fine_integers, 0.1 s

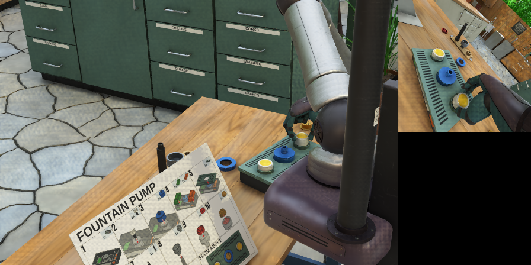R 380 -329 89, 2 0 -100, 83 56 2, 31, tips 16 22 124, 24 68 125, 6 69 126, -10 35 65, -19 36 59. Base. Camera -495 982 1017, 61 -61 -50, -73 -68 -4
37994,-32925,8927,14597,27649,157,3135,1569,2246,12424,2429,6836,12512,648,6926,12554,-955,3476,6548,-1939,3600,5866,0,0,0

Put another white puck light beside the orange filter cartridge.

37998,-32945,7851,14594,27644,151,1675,1869,5739,11126,2171,5121,11937,567,5082,11843,-988,3444,6544,-1825,3627,5870,-3,5,0
